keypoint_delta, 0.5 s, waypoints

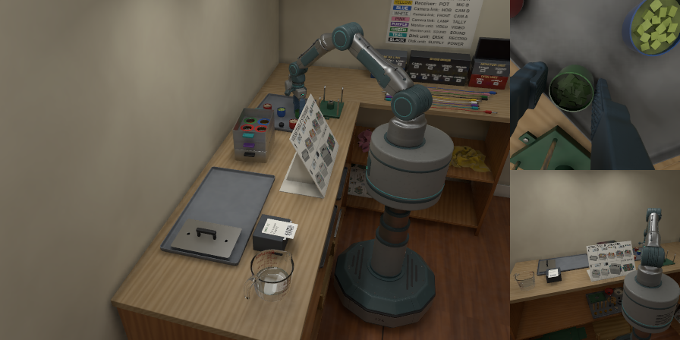R 196 1085 2087, 0 100 0, -31 0 95, 58. Base. Camera 1116, -2 58 82, 100 3 0

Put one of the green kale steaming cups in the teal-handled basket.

R500500501495499515505499483 B500500500
